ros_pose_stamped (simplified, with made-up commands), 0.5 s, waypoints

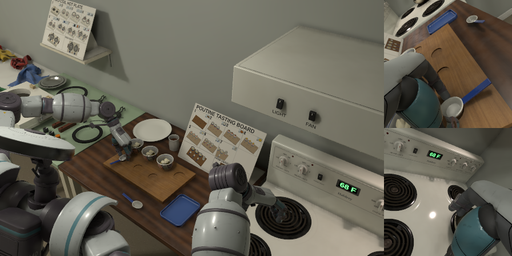R 341 -639 327, -1 0 -100, 63 -78 0, 119, tips 21 -14 152, 30 130 154, 6 130 155. L 715 146 43, 1 0 -100, 24 97 0, 21, tips 21 -30 153, 22 -86 155, 9 -56 79. Camera -456 -780 1248, 74 34 -58, 41 -91 -1
right_pose: {position: {x: 0.3407, y: -0.6387, z: 0.3274}, orientation: {x: 0.943, y: 0.333, z: -0.004, w: 0.000}}
right_gripper: {position: 0.1190}
right_thumb: {thumb_x: 0.0213, thumb_y: -0.0136, thumb_z: 0.1519}
right_index: {index_x: 0.0299, index_y: 0.1296, index_z: 0.1536}
right_middle: {middle_x: 0.0058, middle_y: 0.1303, middle_z: 0.1545}
left_pose: {position: {x: 0.7146, y: 0.1458, z: 0.0434}, orientation: {x: 0.120, y: 0.993, z: 0.002, w: 0.003}}
left_gripper: {position: 0.0210}
left_thumb: {thumb_x: 0.0209, thumb_y: -0.0295, thumb_z: 0.1535}
left_index: {index_x: 0.0224, index_y: -0.0862, index_z: 0.1548}
left_middle: {middle_x: 0.0089, middle_y: -0.0556, middle_z: 0.0791}

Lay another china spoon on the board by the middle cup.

right_pose: {position: {x: 0.3408, y: -0.6386, z: 0.3274}, orientation: {x: 0.943, y: 0.333, z: -0.004, w: 0.000}}
right_thumb: {thumb_x: 0.0212, thumb_y: -0.0135, thumb_z: 0.1519}
left_pose: {position: {x: 0.6941, y: 0.1272, z: 0.0844}, orientation: {x: 0.183, y: 0.983, z: 0.001, w: 0.004}}
left_gripper: {position: 0.0267}
left_thumb: {thumb_x: 0.0209, thumb_y: -0.0251, thumb_z: 0.1533}
left_index: {index_x: 0.0214, index_y: -0.0896, index_z: 0.1546}
left_middle: {middle_x: 0.0089, middle_y: -0.0547, middle_z: 0.0867}
